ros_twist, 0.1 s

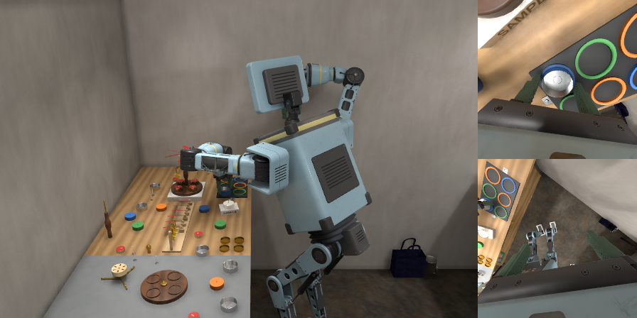R 341 -265 1187, 0 0 -100, 0 -100 0, 110. L 474 117 835, 0 1 -100, 0 -100 -1, 66. Base. Camera -978 1347 1779, 68 -63 -38, -69 -73 -3

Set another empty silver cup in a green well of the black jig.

right_twist: {linear: {x: 0.000, y: 0.000, z: 0.000}, angular: {x: 0.00, y: 0.00, z: 0.00}}
right_gripper: {position: 0.110}
left_twist: {linear: {x: 0.000, y: 0.001, z: 0.068}, angular: {x: 0.00, y: 0.00, z: 0.00}}
left_gripper: {position: 0.066}
cmd_vel: {linear: {x: 0.000, y: 0.000}, angular: {z: 0.00}}
